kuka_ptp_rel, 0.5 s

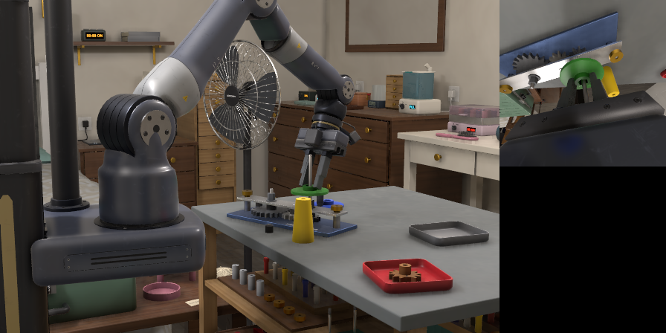R joints -25 53 68 -3 84 -4, 475 183 101, -35 -22 -91, 50 -86 2, 29. Torso joints 465. Base. Camera -139 -1289 389, 30 94 -16, 95 -30 -1

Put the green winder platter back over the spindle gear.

PTP_REL {A1 -2.22, A2 1.63, A3 0.60, A4 -3.60, A5 -2.13, A6 4.73}
GRIP(0.0)
